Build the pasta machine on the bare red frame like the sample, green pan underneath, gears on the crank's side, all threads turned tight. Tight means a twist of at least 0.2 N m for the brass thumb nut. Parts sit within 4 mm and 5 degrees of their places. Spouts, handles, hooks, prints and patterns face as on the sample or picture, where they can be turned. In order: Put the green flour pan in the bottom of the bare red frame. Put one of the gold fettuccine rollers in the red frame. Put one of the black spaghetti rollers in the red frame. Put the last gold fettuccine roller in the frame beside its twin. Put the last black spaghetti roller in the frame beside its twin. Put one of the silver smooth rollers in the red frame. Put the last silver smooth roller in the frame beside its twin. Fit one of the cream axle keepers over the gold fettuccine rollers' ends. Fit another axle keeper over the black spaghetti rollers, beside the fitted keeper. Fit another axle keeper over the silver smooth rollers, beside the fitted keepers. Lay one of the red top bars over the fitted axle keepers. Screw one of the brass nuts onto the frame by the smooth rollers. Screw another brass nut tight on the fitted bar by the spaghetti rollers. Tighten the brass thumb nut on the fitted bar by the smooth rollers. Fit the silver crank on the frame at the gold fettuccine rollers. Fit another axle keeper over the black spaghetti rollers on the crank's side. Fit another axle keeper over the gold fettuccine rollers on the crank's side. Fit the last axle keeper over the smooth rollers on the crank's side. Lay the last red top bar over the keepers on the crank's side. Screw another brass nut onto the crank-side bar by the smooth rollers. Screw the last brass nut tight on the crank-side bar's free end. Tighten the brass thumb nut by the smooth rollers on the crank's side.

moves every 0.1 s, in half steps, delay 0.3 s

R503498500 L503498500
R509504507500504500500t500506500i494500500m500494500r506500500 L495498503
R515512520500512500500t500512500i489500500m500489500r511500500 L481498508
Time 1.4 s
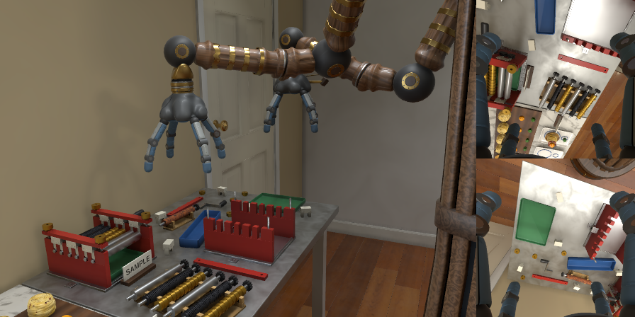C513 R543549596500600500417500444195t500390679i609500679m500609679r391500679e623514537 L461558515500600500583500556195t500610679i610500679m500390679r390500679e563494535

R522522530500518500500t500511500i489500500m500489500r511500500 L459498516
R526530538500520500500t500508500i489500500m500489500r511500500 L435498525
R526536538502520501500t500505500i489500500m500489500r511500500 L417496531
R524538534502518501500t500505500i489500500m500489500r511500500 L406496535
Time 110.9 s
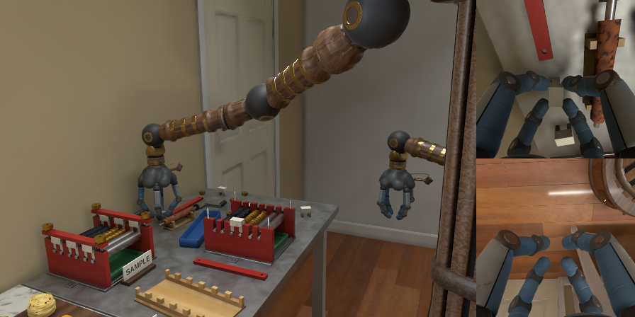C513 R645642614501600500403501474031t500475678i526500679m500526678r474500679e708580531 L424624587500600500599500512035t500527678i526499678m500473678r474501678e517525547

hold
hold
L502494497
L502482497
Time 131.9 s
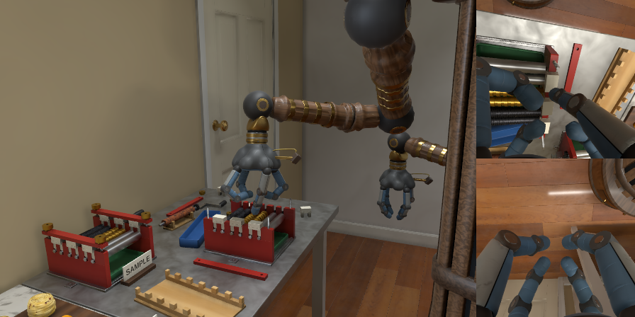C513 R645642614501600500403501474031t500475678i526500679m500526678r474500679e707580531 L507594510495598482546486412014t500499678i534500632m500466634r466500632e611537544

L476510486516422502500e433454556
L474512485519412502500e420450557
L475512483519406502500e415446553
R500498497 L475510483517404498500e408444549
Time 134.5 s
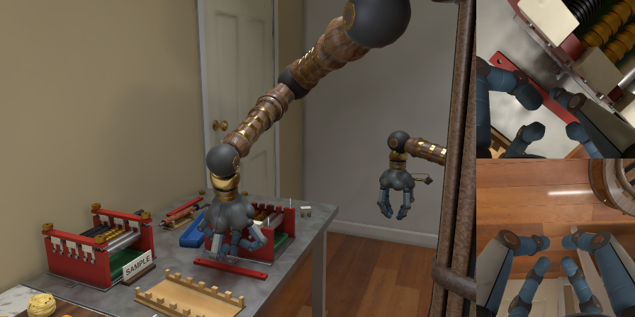C513 R645642614501600500403501474031t500475678i526500679m500526678r474500679e708580531 L491622503505597524545476586015t500500679i534500632m500466632r466500632e542512563

L500510497
L500512497
L501512498
L500510500
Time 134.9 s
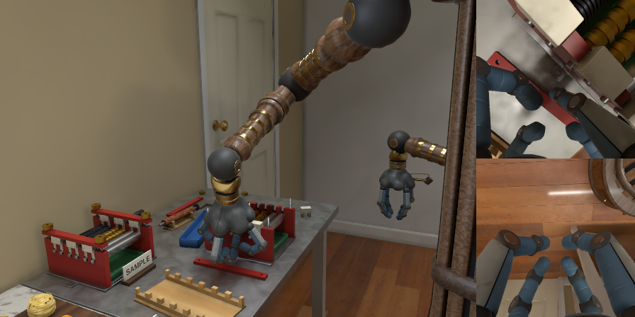C513 R645642614501600500403501474031t500475678i526500679m500526678r474500679e708580531 L491624503504597524545477586015t500500679i534500632m500466632r466500632e542513562

L500510500
L501510498
L500506497
L500502497
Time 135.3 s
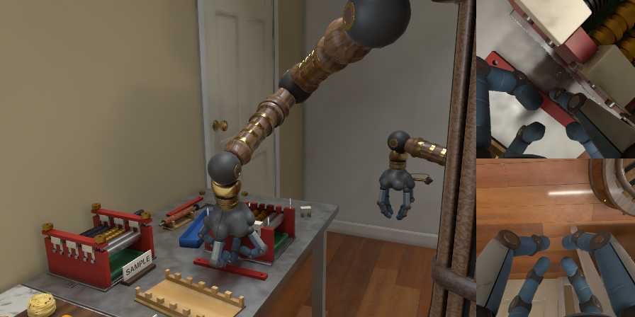C513 R645642614501600500403501474031t500475678i526500679m500526678r474500679e708580531 L490627503504597524545477586015t500500679i534500632m500466632r466500632e542515562

hold
hold
L494500488
L487500474
L485500468
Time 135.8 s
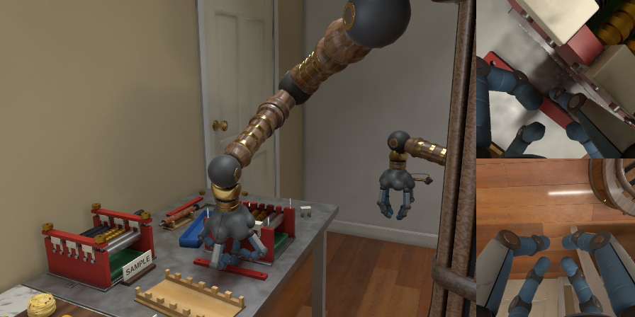C513 R645642614501600500403501474031t500475678i526500679m500526678r474500679e708580531 L491628503504597524545477586015t500500679i534500632m500466632r466500632e542515562

L485500468
L484498469e470510486
L485498473t500499500e473506489
L494492485
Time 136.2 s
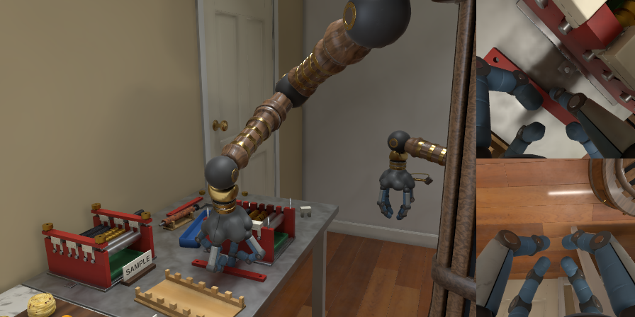C513 R645642614501600500403501474031t500475678i526500679m500526678r474500679e708580531 L488628498504597524545477586015t500501679i534500632m500466632r466500632e538519559

L502484497
L503472502
L502464501
L501466498
